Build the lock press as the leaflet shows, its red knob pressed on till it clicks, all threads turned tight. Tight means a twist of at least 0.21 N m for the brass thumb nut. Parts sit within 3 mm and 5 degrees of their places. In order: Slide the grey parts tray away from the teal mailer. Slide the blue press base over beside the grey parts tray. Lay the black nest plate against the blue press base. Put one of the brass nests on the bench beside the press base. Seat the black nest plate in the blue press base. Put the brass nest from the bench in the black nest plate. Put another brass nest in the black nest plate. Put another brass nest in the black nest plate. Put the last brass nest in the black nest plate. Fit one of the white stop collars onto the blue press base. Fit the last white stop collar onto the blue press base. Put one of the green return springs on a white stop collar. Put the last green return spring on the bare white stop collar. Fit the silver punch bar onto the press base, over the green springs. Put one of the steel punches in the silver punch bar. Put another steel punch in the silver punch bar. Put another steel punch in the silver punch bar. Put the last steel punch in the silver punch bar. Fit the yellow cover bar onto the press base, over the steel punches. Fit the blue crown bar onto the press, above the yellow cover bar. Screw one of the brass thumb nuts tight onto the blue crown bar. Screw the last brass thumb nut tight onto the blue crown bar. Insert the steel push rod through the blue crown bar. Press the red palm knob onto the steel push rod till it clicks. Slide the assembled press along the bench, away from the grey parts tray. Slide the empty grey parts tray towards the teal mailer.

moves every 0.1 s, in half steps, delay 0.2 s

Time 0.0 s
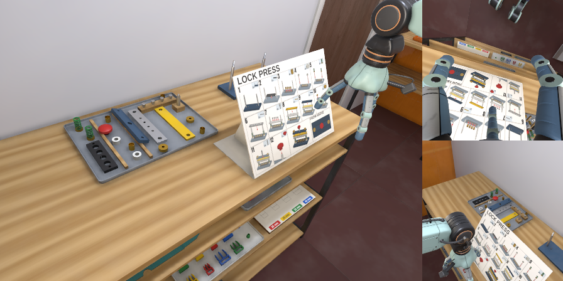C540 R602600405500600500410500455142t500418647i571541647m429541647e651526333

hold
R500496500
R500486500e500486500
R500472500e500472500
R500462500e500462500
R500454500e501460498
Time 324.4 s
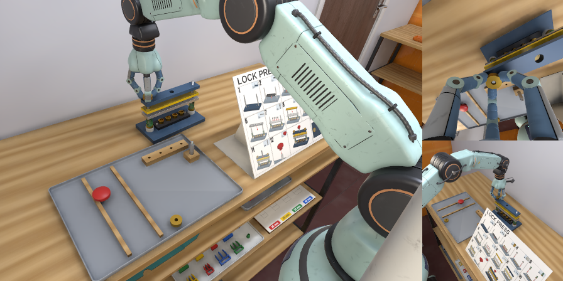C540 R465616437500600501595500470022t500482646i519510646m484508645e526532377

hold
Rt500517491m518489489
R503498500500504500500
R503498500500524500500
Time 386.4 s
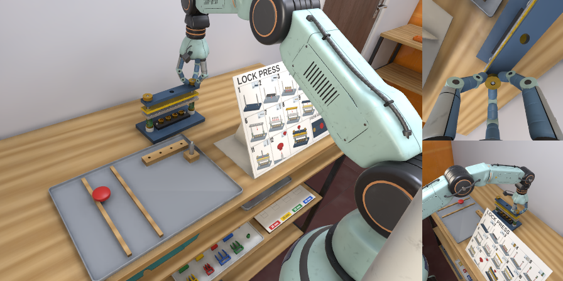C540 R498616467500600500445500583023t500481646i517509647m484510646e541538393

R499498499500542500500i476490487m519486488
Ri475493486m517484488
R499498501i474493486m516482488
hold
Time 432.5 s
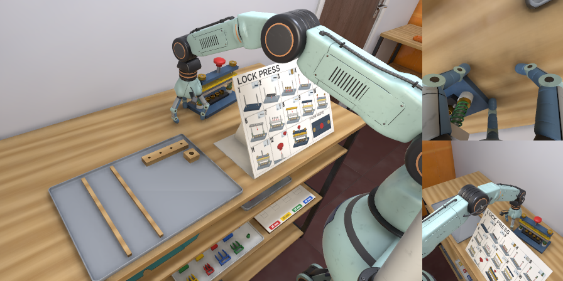C540 R495649465503600504403502526091t500447647i546526646m454527647e552553408

B500499500
R499500499
hold
hold
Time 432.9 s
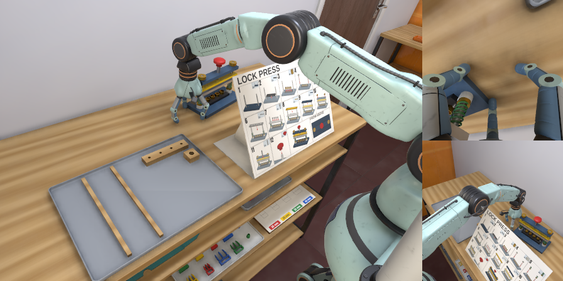C540 R495649466504600504403502526091t500447647i546526646m454527647e552553408

R506500505
R512500511
R515498513
R518500516
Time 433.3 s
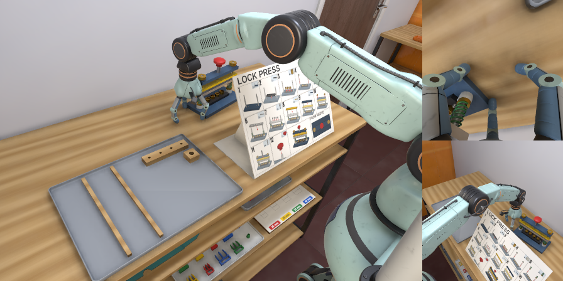C540 R496649466503600504403502525090t500447647i546526646m456528647e553553409

R527500527
R540500539m495497500
R551500548m494497500
R554500551i498499501m493497500
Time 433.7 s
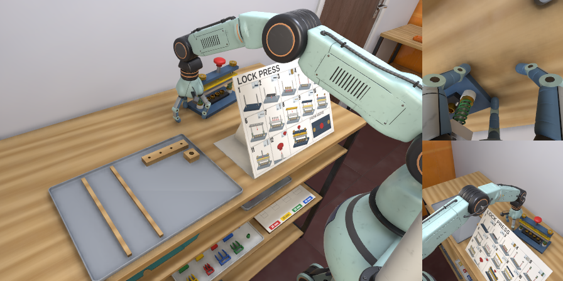C540 R498649468505600505403503525089t500448647i547527646m459530647e554553410

R552500550t500497500m490494500
R552500550i497499501m488494500
R554502551m487494500
R555502552t500496499m487496500
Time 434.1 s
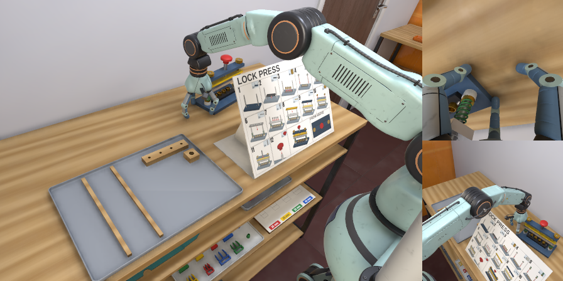C540 R506649476505600506403503525088t500449647i547527647m461530646e558552414

R556502551i499500500m486496500
R556502551m484496500
R556502551t500495500m482493500
R556502551m480493500
